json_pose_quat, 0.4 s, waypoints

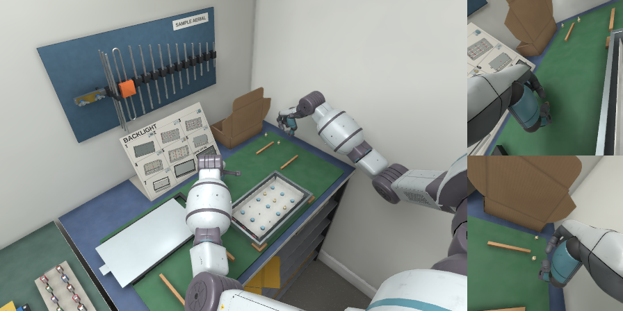R 772 -555 949, 0 0 -100, 94 -34 0, 7, tips 24 39 133, 27 78 135, 9 54 92. L 792 -122 878, 0 0 -100, -70 71 0, 7, tips 24 -39 133, 27 -77 135, 9 -55 93. Base. Camera 162 448 1783, 52 -54 -65, -71 -70 1
{"right": {"position": [0.772, -0.555, 0.949], "rotation": [0.001, -0.818, -0.576, 0.000], "gripper": 0.007, "thumb": [0.024, 0.039, 0.133], "index": [0.027, 0.078, 0.135], "middle": [0.009, 0.054, 0.092]}, "left": {"position": [0.792, -0.122, 0.878], "rotation": [0.002, 0.380, -0.925, 0.001], "gripper": 0.007, "thumb": [0.024, -0.039, 0.133], "index": [0.027, -0.077, 0.135], "middle": [0.009, -0.055, 0.093]}, "base": [0.000, 0.000, 0.000]}

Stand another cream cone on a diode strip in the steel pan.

{"right": {"position": [0.772, -0.555, 0.950], "thumb": [0.025, 0.039, 0.133]}, "left": {"position": [0.791, -0.123, 0.854], "rotation": [0.001, 0.379, -0.925, 0.002], "gripper": 0.008, "index": [0.027, -0.078, 0.135]}}
